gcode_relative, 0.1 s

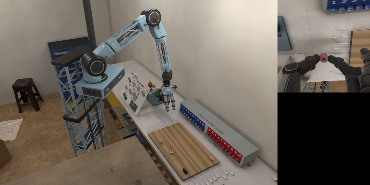R 474 387 157, -1 0 -100, 62 -79 -1, 20, tips 0 -22 176, 30 106 171, 0 21 178, -30 106 170. Base. Camera 759 -1016 1156, -30 79 -53, 94 34 -2

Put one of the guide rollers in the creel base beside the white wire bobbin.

G91 G1 X-15.4 Y23.8 Z-0.2 A0.0 B0.0 C0.0 S5.0
